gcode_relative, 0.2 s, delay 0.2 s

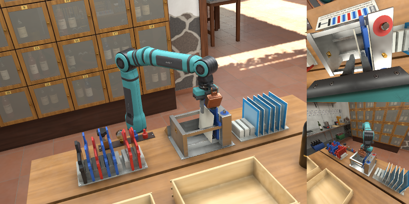R 480 360 1072, 1 -6 -100, -20 98 -6, 20. Base. Camera 1771 101 1829, -89 1 -46, 7 99 -12

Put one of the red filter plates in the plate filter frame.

G91 G1 X0.1 Y0.6 Z17.9
